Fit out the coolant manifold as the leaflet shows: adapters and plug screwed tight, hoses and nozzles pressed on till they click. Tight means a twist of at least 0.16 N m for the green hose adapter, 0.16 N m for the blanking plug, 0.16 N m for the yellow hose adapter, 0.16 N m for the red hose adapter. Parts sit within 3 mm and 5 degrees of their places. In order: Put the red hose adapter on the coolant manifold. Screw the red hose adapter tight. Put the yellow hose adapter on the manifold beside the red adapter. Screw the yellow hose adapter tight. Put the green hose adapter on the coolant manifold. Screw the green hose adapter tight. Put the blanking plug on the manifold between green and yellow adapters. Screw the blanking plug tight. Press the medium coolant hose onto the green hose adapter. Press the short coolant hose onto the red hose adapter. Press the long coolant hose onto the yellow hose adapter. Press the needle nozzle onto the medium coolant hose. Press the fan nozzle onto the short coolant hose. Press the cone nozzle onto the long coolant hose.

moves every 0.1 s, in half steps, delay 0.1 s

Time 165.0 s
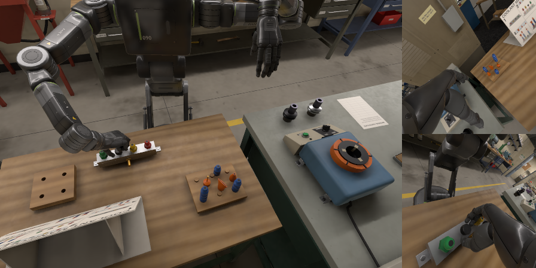C551 R430685373501600500556499583034t515522624i524571625m507571626r490541563l479539558e376615409 L555604411500600500494500600096t515512623i521394624m504394625r487393622l472396602e600595485

R500498502498384502500l500500501
R498498500498386502500e568478480
R496498501498384502500
R496498501498386502500e540458487
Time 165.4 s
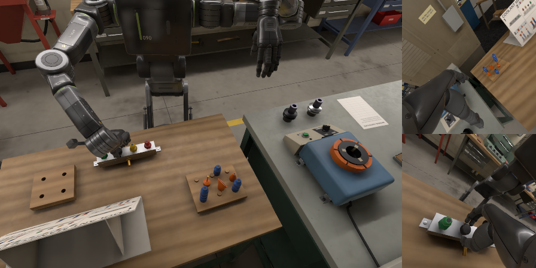C551 R431685373501600500483500598034t515522624i524571625m507571626r490540566l479539559e392613404 L555604411500600500494500600096t515512623i521394624m504394625r487393622l472396602e600595485

R498500502500386502500
R498498502500386502500
R499498504500386500500
R496498503500386500500e486456500
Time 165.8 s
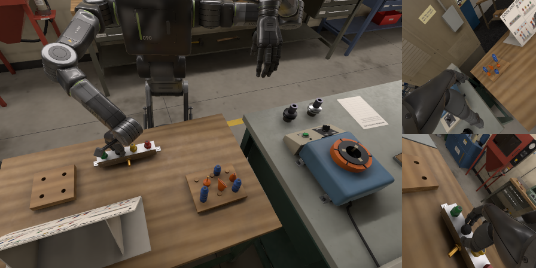C551 R431685373500600500419500558034t515522624i524571625m507571626r490540566l479539560e397606402 L555604411500600500494500600096t515512623i521394624m504394625r487393622l472396602e600595485

R496498503500386500500
R498498502500386500500e468466505
R498498502500386500500
R498498502500386500500
